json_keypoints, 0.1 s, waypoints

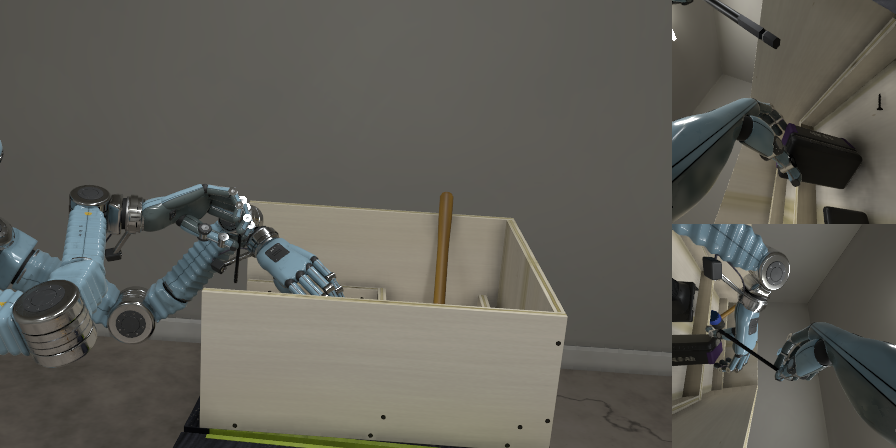R 638 48 306, 75 -41 -51, 63 69 37, 2, tips 16 81 126, 25 99 127, 6 99 127, -11 95 122, -28 97 106. L 779 120 149, 53 12 -84, -47 87 -16, 85, tips 16 -38 127, 25 -140 128, 7 -139 127, -12 -140 123, -27 -143 106. Camera 844 -1380 766, -2 96 -28, 100 4 6
{"right": {"points": [547.7, 97.9, 366.9, 631.2, 40.7, 301.6, 645.0, 55.7, 309.7], "thumb": [16.5, 80.7, 125.8], "index": [24.9, 99.2, 127.2], "middle": [5.9, 99.2, 126.7], "ring": [-11.2, 95.4, 122.1], "little": [-27.8, 97.1, 106.3]}, "left": {"points": [715.9, 105.0, 249.7, 754.4, 165.8, 140.3, 803.4, 74.2, 157.2], "thumb": [16.3, -37.7, 127.0], "index": [24.8, -139.6, 127.5], "middle": [6.5, -139.4, 127.4], "ring": [-11.6, -140.5, 122.8], "little": [-27.2, -143.2, 106.1]}}

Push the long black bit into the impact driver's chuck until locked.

{"right": {"points": [548.0, 98.0, 366.2, 632.1, 41.4, 301.2, 644.6, 55.1, 308.6], "thumb": [16.4, 85.9, 123.7], "index": [23.9, 95.4, 126.4], "middle": [5.8, 97.3, 126.0], "ring": [-11.2, 94.8, 121.9], "little": [-27.6, 97.7, 106.2]}, "left": {"points": [705.6, 110.4, 277.1, 744.1, 171.4, 167.7, 793.1, 79.7, 184.5], "thumb": [16.3, -36.8, 127.3], "index": [24.8, -140.1, 128.0], "middle": [6.5, -139.9, 127.8], "ring": [-11.6, -140.3, 122.8], "little": [-27.1, -143.4, 105.9]}}
